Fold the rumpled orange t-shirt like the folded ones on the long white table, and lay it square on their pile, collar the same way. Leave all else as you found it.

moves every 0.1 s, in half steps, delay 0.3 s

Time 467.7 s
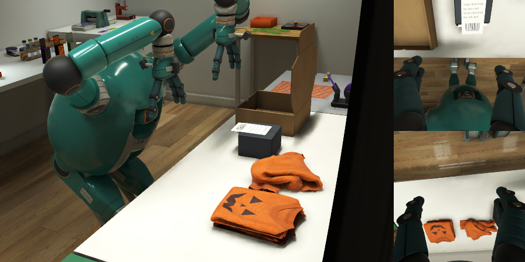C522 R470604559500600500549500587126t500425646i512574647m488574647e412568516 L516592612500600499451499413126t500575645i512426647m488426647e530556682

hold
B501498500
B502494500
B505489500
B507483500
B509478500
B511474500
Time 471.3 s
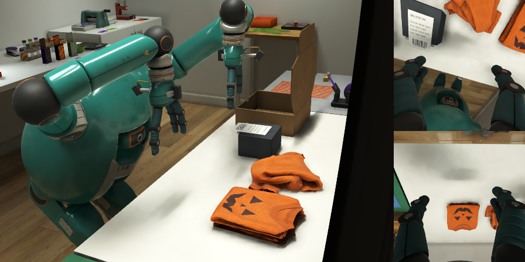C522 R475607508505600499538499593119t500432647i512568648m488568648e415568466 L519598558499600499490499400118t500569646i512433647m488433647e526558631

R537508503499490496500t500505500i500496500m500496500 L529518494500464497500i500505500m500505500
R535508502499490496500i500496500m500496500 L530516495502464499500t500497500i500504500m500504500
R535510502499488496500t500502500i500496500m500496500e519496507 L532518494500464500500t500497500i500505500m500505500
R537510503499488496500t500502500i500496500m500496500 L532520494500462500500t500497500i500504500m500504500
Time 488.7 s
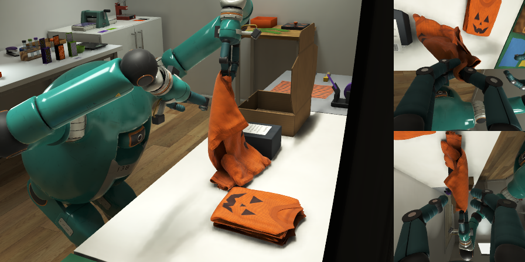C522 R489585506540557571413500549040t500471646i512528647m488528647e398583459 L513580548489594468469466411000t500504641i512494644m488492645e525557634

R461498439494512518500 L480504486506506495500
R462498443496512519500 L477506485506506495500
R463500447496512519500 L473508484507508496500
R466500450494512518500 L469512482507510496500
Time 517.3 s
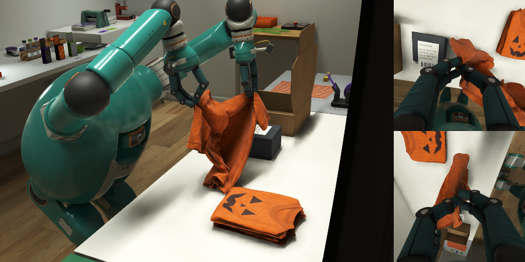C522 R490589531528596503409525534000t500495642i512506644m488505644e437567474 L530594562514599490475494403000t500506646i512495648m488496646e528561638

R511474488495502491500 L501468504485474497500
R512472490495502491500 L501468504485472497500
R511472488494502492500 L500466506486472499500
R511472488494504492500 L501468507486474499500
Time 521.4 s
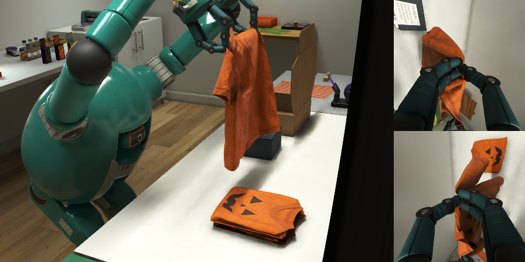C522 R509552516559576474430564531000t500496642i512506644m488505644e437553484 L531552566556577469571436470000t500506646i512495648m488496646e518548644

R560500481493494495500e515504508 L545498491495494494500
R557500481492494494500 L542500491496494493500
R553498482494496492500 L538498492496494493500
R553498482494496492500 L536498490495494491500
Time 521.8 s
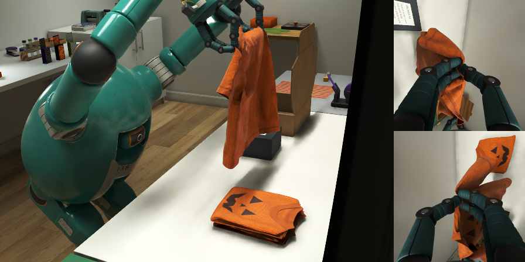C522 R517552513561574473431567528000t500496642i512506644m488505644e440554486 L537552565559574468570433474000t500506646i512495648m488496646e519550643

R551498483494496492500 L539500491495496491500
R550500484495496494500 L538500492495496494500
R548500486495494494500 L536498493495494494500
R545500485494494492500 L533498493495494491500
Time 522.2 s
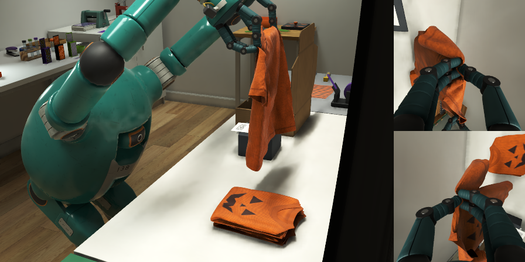C522 R529551509566570472434572523000t500496642i512506644m488505644e444555488 L546552563565569469566428478000t500506646i512495648m488496646e521551643

R542500485494496492500 L533500493495494491500
R542502488494496492500 L533500493495494494500
R541502489494496492500 L532500494495494494500e501500502
R539500488495496491500 L532500494496496493500e501502502
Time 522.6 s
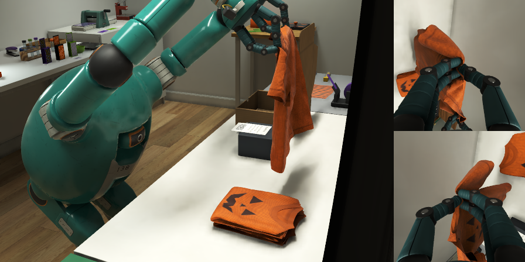C522 R540551506570565472437576517000t500496642i512506644m488505644e448557489 L554551561570565469563424484000t500506645i512495648m488496646e522553642

R538500489496494493500 L529498494495496491500e509512495
R536502490495494494500 L529502494496494493500e514518488
R533500490494496492500 L529502494496494493500e511514491
R532500491494496492500 L527500495494494492500
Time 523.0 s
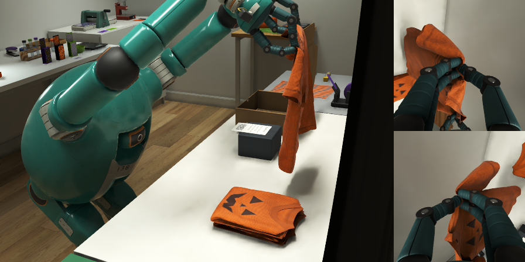C522 R549551504575560472440579512000t500496641i512506644m488505644e451559491 L561551560574560470560420489000t500506645i512495648m488496646e523554641

R530500493494496492500 L527500495494494492500
R529502494495496494500 L527500495496496493500
R529504491496498495500 L527504495498498494500
R530508493 L529508497
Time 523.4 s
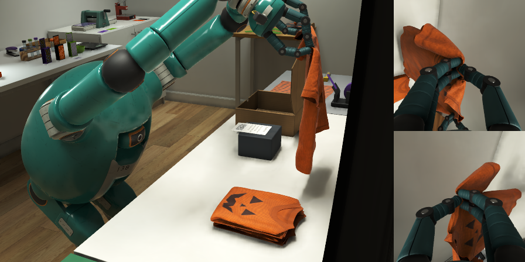C522 R556551502579555472445583506000t500496641i512506644m488505644e454561492 L568551559579555471556417495000t500506645i512494648m488496646e525557640

R529514494499500498500 L530514498
R527518495 L527518498499500498500
R525522495499500496500 L526522497
R520524496 L521524498499500496500
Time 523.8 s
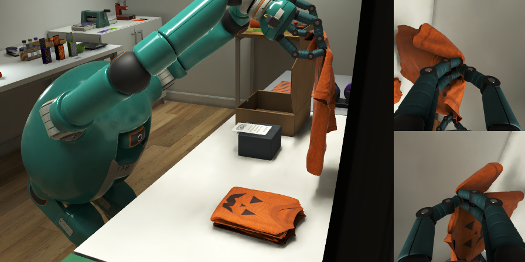C522 R563553500580552472446584504000t500496641i512506644m488505644e457563494 L574553558580552472553416496000t500506645i512494648m488496646e526559640

R515526496e500508494 L517526499
R510526499499500498500 L510526499
R500526500500500500500 L501526502
R493526501501500504500 L493526504501498504500
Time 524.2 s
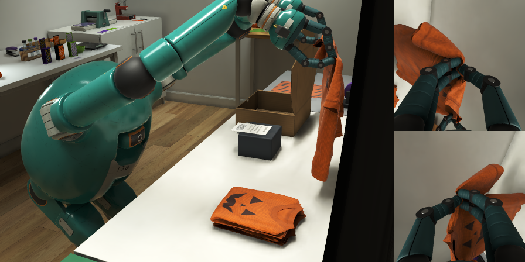C522 R568558500581551471448585504000t500496641i512506644m488505644e459565494 L579558557581550471552414496000t500506645i512494648m488496646e528562641

R485526504502500506500 L485528504502500506500
R480528507502500506500 L481530505502500506500
R477532507501500504500 L477530507501500504500
R474534506502500506500 L472532508502500506500
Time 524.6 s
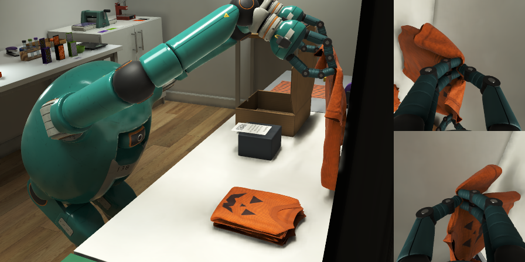C522 R567564500580553472446584504000t500496641i512506644m488505644e458567491 L578564558580552472553416496000t500506645i512494648m488496646e529564643

R471530506502500506500 L471532509502500506500
R471530509502500506500 L471530509502500506500
R470530507504500507500 L471530509502498509500
R467530507503500510500 L467530507503498510500e497496505
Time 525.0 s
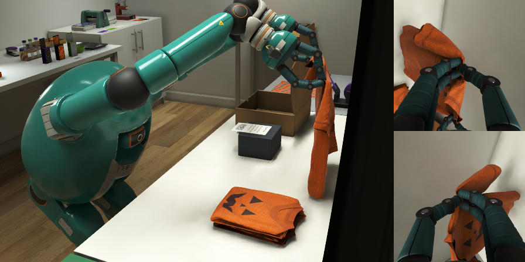C522 R561571502578556472443582505000t500496641i512506644m488505644e455570486 L572571559578556472557418495000t500506645i512494648m488496646e530566645

R463528505505500512500 L463530505505500512500
R460528505505500512500 L458528506505500512500
R457528505505500512500 L455528506505500512500
R454530505503500513500e476498481 L455530506505500512500
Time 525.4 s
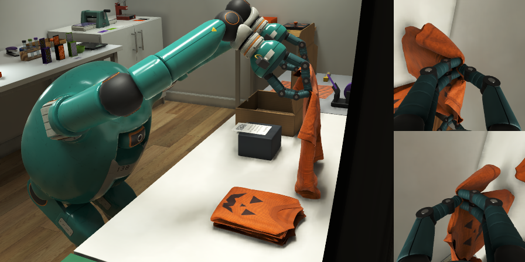C522 R553578503574562474438578507000t500496642i512506644m488505644e452571482 L565578561574562474562422493000t500506645i512494648m488496646e530566646

R453528506505500512500 L455530506505500512500
R455526506505500512500 L455528506503500513500
R457528505505500512500 L457526505503500513500e495492497
R460526505505500512500 L460526505505500512500e494490500
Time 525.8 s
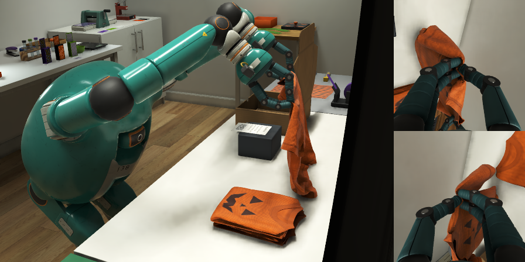C522 R543585505568569476431572510000t500496642i512506644m488505644e447572477 L555585562569569476569428490000t500506645i512495648m488496646e530566646

R461524504505500512500 L460524505503500510500
R464522504503500510500 L463522505503500510500
R465522506503500510500 L465522506505500512500
R465522506505500512500 L465522506505498512500
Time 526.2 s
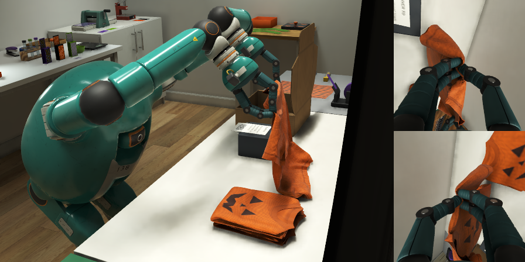C522 R534591506562575478425565512000t500496642i512506644m488505644e443573474 L545591563562575478575434489000t500506645i512495648m488496646e529564646

R467520504503500510500 L468522506503498510500
R467520504503500510500 L468522506503500510500
R468520506505500512500 L468520506503500510500
R470520505505500512500 L468518506505500512500
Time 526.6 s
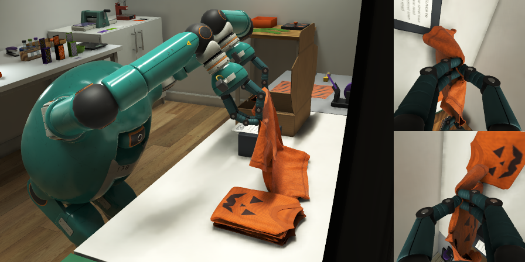C522 R526596507556580480421559513000t500496642i512506644m488505644e440574472 L537596564556580480580441487000t500506646i512495648m488496646e530565644

R471518503503500510500e489496496 L470518505505500512500
R474516503503500510500 L474516503503500510500
R484508503 L484510503
R494504500
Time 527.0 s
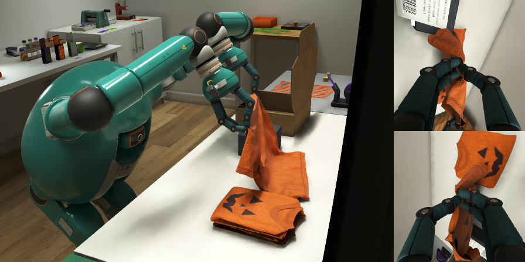C522 R519600508550585483416552515000t500496642i512506644m488505644e437574470 L530600566549585483584448486000t500506646i512495648m488496646e530565643

L500500500
R500500500
hold
hold
